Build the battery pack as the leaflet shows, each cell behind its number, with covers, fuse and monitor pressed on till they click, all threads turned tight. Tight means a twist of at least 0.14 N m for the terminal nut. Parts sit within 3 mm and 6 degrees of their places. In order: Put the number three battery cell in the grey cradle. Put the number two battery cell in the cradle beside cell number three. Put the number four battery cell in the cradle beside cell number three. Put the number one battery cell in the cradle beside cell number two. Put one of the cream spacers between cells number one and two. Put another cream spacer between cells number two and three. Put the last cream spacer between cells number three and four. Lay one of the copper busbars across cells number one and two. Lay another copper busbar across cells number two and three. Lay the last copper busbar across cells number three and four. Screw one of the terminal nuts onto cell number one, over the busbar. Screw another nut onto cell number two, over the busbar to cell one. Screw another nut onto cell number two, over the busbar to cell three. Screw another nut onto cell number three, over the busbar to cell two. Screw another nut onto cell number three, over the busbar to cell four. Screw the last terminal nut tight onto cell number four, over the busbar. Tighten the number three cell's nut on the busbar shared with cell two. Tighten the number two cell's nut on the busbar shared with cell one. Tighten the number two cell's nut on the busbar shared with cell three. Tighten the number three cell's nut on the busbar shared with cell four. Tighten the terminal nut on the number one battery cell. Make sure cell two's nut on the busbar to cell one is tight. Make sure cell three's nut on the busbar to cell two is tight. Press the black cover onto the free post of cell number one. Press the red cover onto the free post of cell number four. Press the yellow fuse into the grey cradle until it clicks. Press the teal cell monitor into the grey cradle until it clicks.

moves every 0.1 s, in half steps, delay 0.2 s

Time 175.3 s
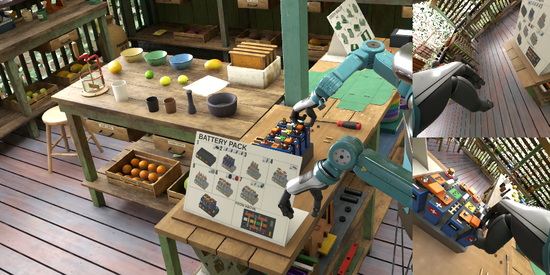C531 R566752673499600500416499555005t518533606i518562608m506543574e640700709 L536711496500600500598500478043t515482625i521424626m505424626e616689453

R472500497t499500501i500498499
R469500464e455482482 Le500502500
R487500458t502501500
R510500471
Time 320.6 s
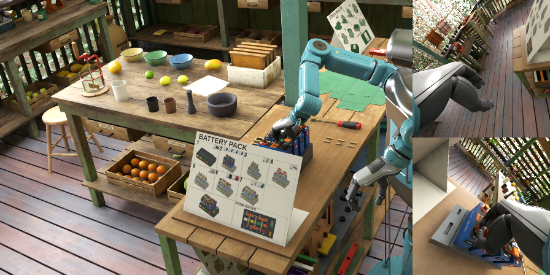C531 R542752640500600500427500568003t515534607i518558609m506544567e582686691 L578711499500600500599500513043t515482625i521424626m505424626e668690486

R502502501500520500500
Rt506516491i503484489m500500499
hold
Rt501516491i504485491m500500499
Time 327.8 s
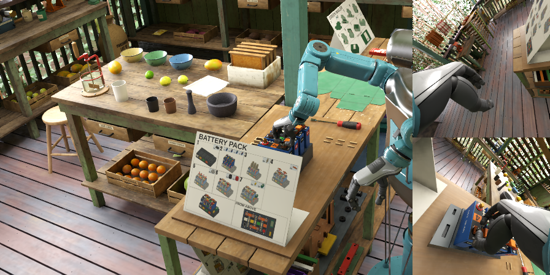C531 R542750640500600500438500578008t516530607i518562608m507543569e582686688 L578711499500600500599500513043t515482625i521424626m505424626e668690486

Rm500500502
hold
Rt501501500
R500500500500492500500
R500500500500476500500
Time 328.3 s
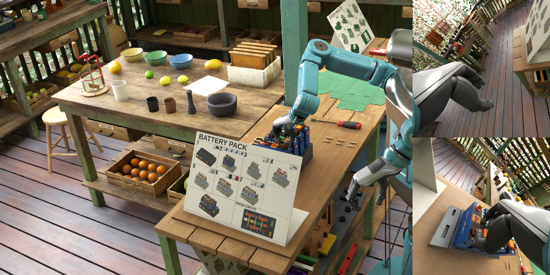C531 R542749640500600500437500578007t517531607i518562608m507544574e582685688 L578711499500600500599500513043t515482625i521424626m505424626e668690486

R499498502500456500500
R499500502500438500500
R499500502500434500500
R500500500500442500500e515500550
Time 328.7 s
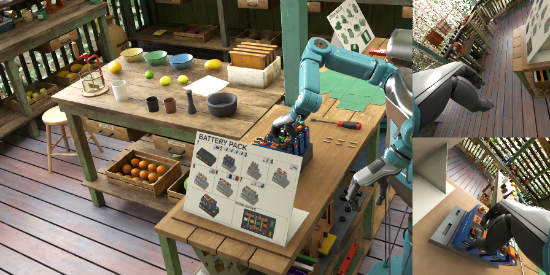C531 R542749641500600500422500562007t518531607i518562608m507544574e583685691 L578711499500600500599500513043t515482625i521424626m505424626e668690486

R500506500500458500500
R500518500500478500500
R502522501
R500512500
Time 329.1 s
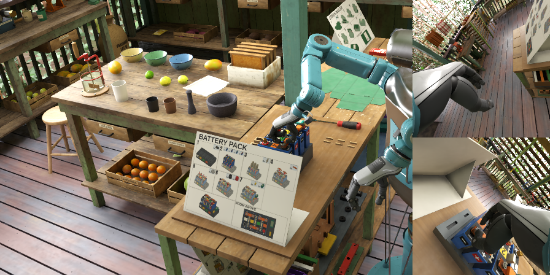C531 R542750641500600501405500530007t518532607i518562608m507544574e585685702 L578711499500600500599500513043t515482625i521424626m505424626e668690486

hold
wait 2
Rt500505500i501495500
hold
Ri501494500
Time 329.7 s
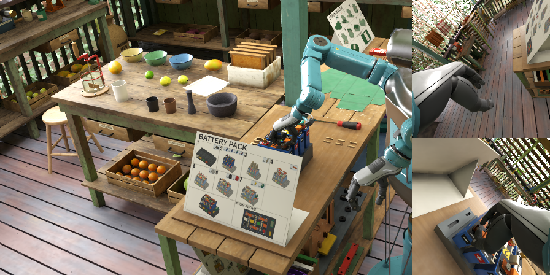C531 R542752641500600500404500529007t518532607i518562608m507544574e585687702 L578711499500600500599500513043t515482625i521424626m505424626e668690486

Rt500498499i500495499
Rt500501497i500496497
Rt501510493i502490493m500500498
Rt502518490i503485489m500500497
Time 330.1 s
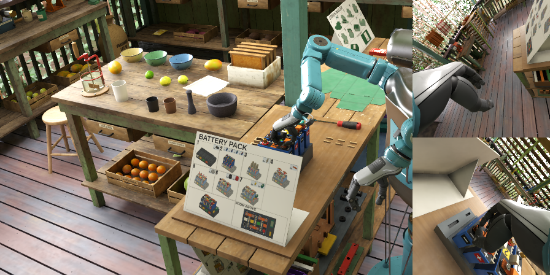C531 R542752641500600500404500529002t518534607i519558609m507544574e585687702 L578711499500600500599500513043t515482625i521424626m505424626e668690486

Rt503520489i504482488m500500497
R500500500500504500500t502520488i503481487m500500497
R500502500500512500500t502520488m500500497
R500502500500518500500m500500497
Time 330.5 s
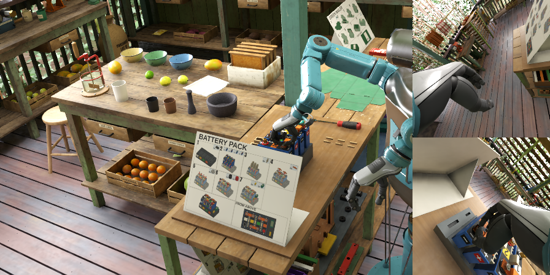C531 R542752641500600500404500529002t518534606i519557608m507544571e585687702 L578711499500600500599500513043t515482625i521424626m505424626e668690486

R500502500500520500500m500500497
R500502500500520500500
R500502500500522500500m500500497
R502502501500522500500
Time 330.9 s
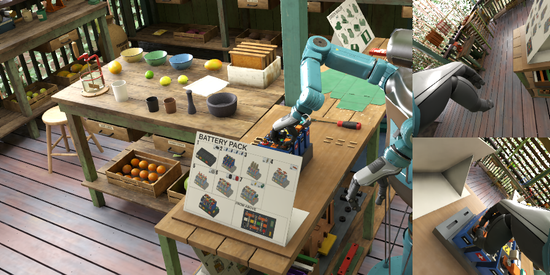C531 R542752641500600500408500539002t517534607i519557608m507544567e584687700 L578711499500600500599500513043t515482625i521424626m505424626e668690486

R502502501502520501500m500500497
R502502501500520500500e496496480
R502502501500522500500
R502502501500522500500m500501499
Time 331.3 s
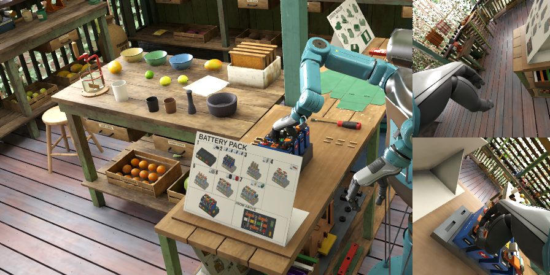C531 R542752641500600500415500552002t515534607i519557609m507544564e583687696 L578711499500600500599500513043t515482625i521424626m505424626e668690486

R502502501500522500500
R502502501500520500500
R502504501500520500500
R504502502500522500500t508520487
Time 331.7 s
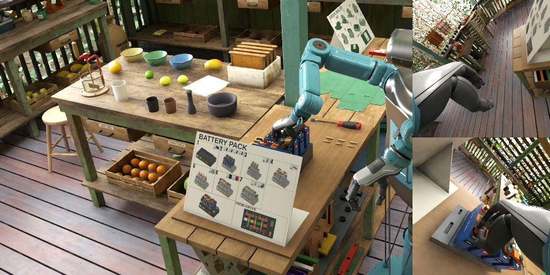C531 R542752640500600500423500564002t514534607i519558609m507545563e582686692 L578711499500600500599500513043t515482625i521424626m505424626e668690486

R504502502501522498500
R504502502501520498500
R504502502500520500500
R504502502500514500500
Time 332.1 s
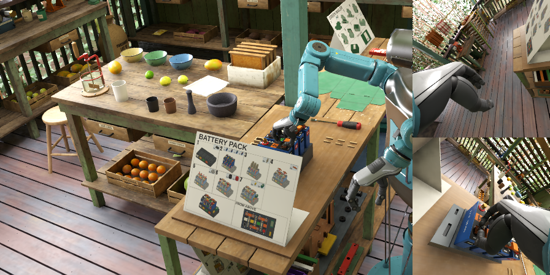C531 R542752640500600500433500575002t513534607i520558609m507545562e581687689 L578711499500600500599500513043t515482625i521424626m505424626e668690486

R504502502500508500500
hold
hold
Rt507516491i502484490
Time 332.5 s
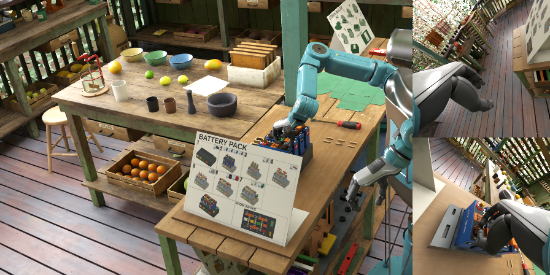C531 R542752640500600500441500580002t513534607i520557609m507545562e581687687 L578711499500600500599500513043t515482625i521424626m505424626e668690486

R502502501t502506497i500494497
Rt500499500i500501500
Rt500498500
R502496501t500498500i500502500
R500490500t500497500i500503500
R500484500t500497500i500504500
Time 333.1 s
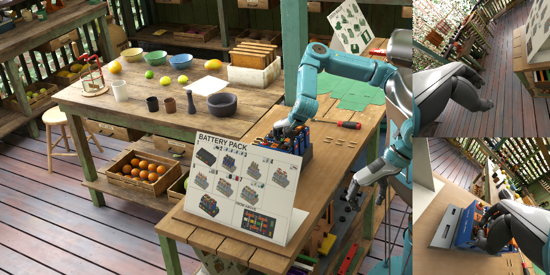C531 R542752641500600500441500581003t513533607i519558609m507545562e581688687 L578711499500600500599500513043t515482625i521424626m505424626e668690486

R500484500t502499500i499504500m500499505e504486496
R500488500t503500500i499502499m500499506
Rt503501500m500500507
Rt502501500m499500506
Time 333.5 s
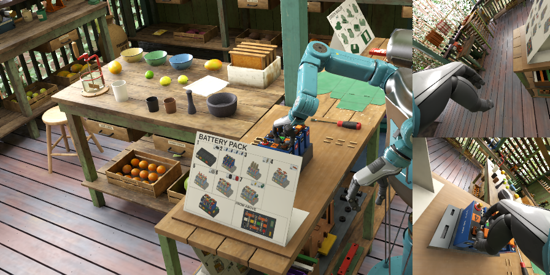C531 R542750641500600500441500581008t514530607i519562609m507544564e581686687 L578711499500600500599500513043t515482625i521424626m505424626e668690486

Ri499500500m499500505
Rt501500500
R498490504500498500500m500500502
R496472509500496500500
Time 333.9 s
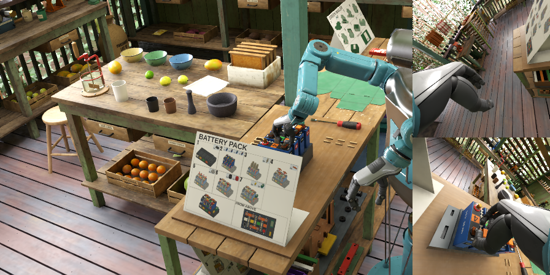C531 R542749641500600500441500581007t517531607i518563608m506544572e582685687 L578711499500600500599500513043t515482625i521424626m505424626e668690486

R488462530500486500500
R476464562500472500500
R466478586500462500500
R465496594500458500500e533510604
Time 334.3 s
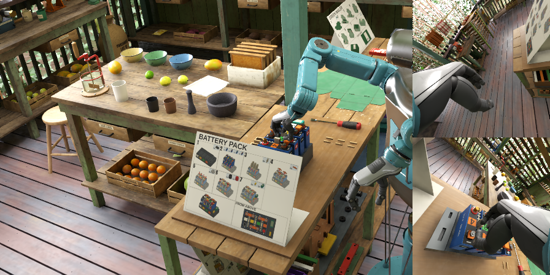C531 R541744643500600500438500578008t517531607i518563608m506544574e583683690 L578711499500600500599500513043t515482625i521424626m505424626e668690486

R470516579500464500500e530516584
R482530549500478500500
R491530522500490500500
hold
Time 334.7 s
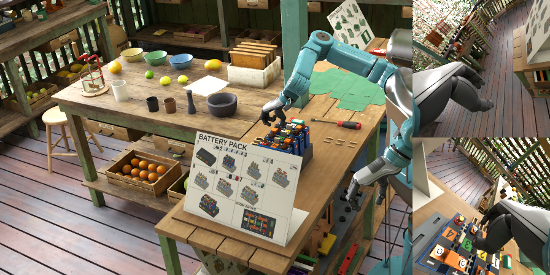C531 R534743661500600500419500559008t517531607i518563608m506544574e589685710 L578711499500600500599500513043t515482625i521424626m505424626e668690486

hold
hold
R498504499502486501500
R498510499502470501500
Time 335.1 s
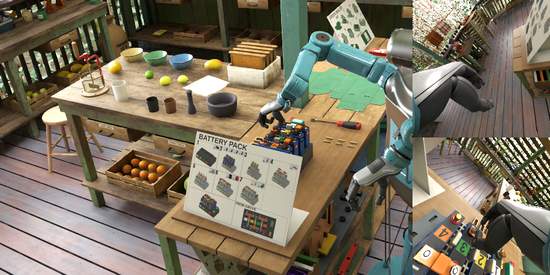C531 R533747663500600500416500555008t517531607i518563608m506544574e590687713 L578711499500600500599500513043t515482625i521424626m505424626e668690486

R499514497500464500500
R499516497499466502500
R498520499499476502500
R500522500
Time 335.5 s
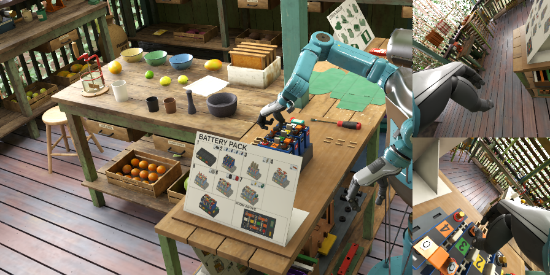C531 R533748663500600501409500541008t517531607i518563608m506544574e591689716 L578711499500600500599500513043t515482625i521424626m505424626e668690486

R500516500
hold
hold
hold
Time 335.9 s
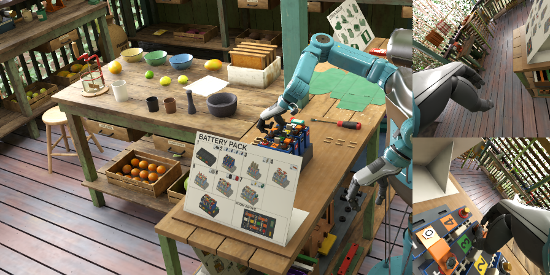C531 R533752663499600501405499531008t517531607i518563608m506544574e592691719 L578711499500600500599500513043t515482625i521424626m505424626e668690486

Rt501505500i501495500
hold
Rt500504500i501495500
Rt500497500i501495500
Rt500497499i500499499
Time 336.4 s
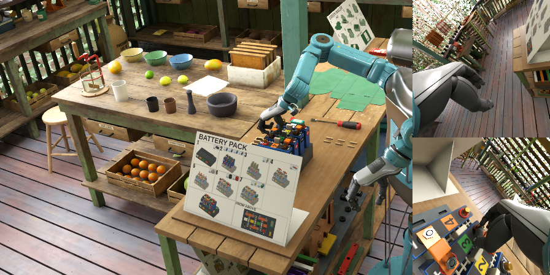C531 R533752663499600500405499531002t518534607i519559608m506544574e592691719 L578711499500600500599500513043t515482625i521424626m505424626e668690486

Rt500502498i500497498m500500499
R502500501501510498500t500504498i500496498m500500498
R502500501500528500500e488486474
R502502501500544500500i501495498m500500498
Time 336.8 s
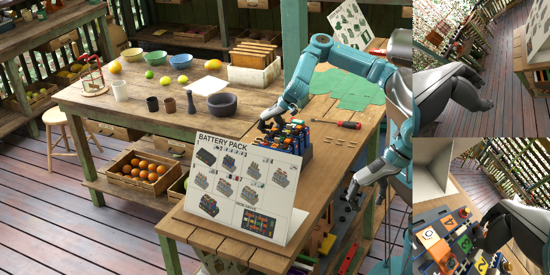C531 R532752663499600500405499531002t518533606i519558608m506544573e592691719 L578711499500600500599500513043t515482625i521424626m505424626e668690486

R503502499500550500500t500504498m500500498
R503502499500550500500t501505498i501495497
R503502499500548500500i501494497m500500498
R503502499500548500500t501506497i501493496
